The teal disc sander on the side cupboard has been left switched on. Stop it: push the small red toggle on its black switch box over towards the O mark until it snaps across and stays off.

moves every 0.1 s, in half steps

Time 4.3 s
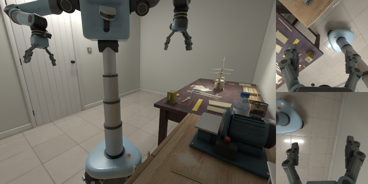C517 R374513426509596474452481414104e306437485 L556494427500600501401500488104e579377474

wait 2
R500502500e500502500 L500502500
R500508500e500508500 L500508500
R500516500e500516500 L500516500e501516502
R500522500e500522500 L500522500e501524502
R500528500e499528498 L501528502e501530502
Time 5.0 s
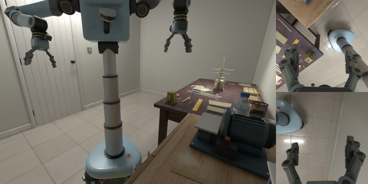C517 R374517426509596474452481414104e306441485 L556498427500600501401500489104e579381474

R500536500e500536500 L501536502e501536502
R500542500e504556509 L500542500e499542498
R500548500e509578522 L500548500e498544494
R501548502e509578522 L498548501e500542494
R501546502e505562513 L498544501e499542496
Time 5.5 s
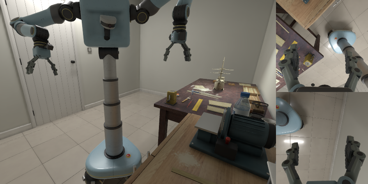C517 R374528426509596474452481414104e307457489 L556510427500600501401500489104e579392473

R500540500e499540498 L500540500e500542500
R500542500e500542500 L500542500e502542499
R500538500e498534494 L500540500e501542502
R500538500e498534494 L501540502e501542502
R501540502e500540500 L500540500e502542499
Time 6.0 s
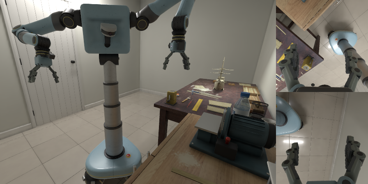C517 R374539426509596474453481414104e307467488 L556521427500600501401500489104e579403473

R501542502e499538498 L500540500e500542500
R500538500e496524489 L500538500e501542504
R500540500e498534494 L500540500e503542501
R500540500e499538496 L500540500e503542501
R500540500e497532493 L500540500e503542501
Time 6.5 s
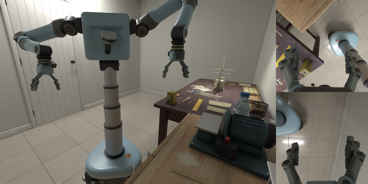C517 R374551426509596474452481414104e306477488 L556532427500600501401500488104e579414473

R499538498e490496469 L500538500e503542503
R499544498e490480457 L500542500e503544501
R502548499e493486458 L500546500e503548501
R502550499e498512473 L501548502e504548500
R503550501503500501500e499532487 L501546502e504548500
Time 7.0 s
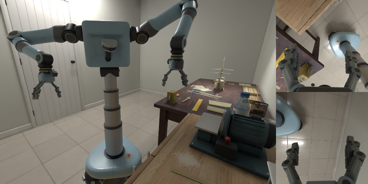C517 R374563426510596473452481414104e305478479 L556544427500600501401500489104e580427473

R501550502e500544496 L499544503e504548500
R501550502503500503500e501546497 L498544501e505548502
R501550502e500544496 L500546500e505550502
R503550501503500501500e501538491 L500544500e505550502
R503548501503500501500e499534487 L501542502e506550504
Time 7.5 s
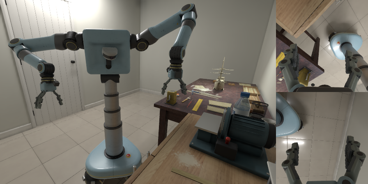C517 R373577426510596475453483414104e305490478 L556557427500600501401500489104e582440474

R501550502503500503500e500544496 L501544502e507550502
R501552504e501552502 L500548500e506552500
R501554504503502501500e501548497 L500546500e507552502
R501554502505502502500e500550500 L500546500e508552503
R501554502505500502500e501548497 L500546500e508554503
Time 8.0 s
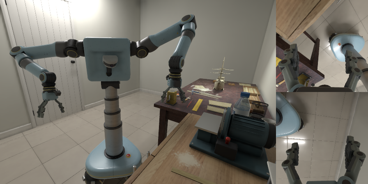C517 R373591427509597478452485413104e305503477 L556569427500600501401500489104e583455475

R501550504e501536487 L501544502e508554505
R501550504503500503500e499538487 L501544502e509554507
R501550504505500502500e501534485 L500542500e510556509
R501546502e502522471 L500536500e512558515
R501538502503500501500e502516467 L500530500e513556518
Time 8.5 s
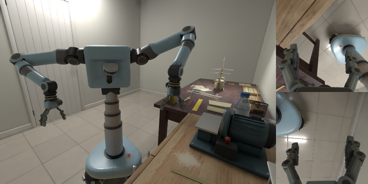C517 R373604428509598481453487413104e305512472 L556580427500600501401500489104e586470478

R501528502e502518482 L501524502e511542511
R501520504e500516496 L501518502e506526504
R499512503502500499500e499512498 Le503514501
Re500504500 L500504500
hold
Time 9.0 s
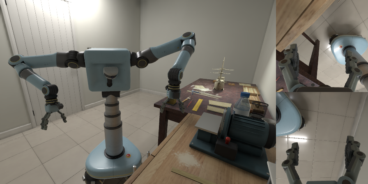C517 R374609428509598483453489413104e305515469 L556584427500600501401500489104e588477480

hold
hold
hold
hold
hold
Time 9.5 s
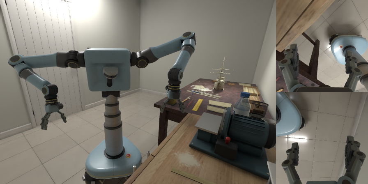C517 R373609428509598483453489413104e305515470 L556584427500600501401500489104e588477479

hold
hold
hold
hold
hold
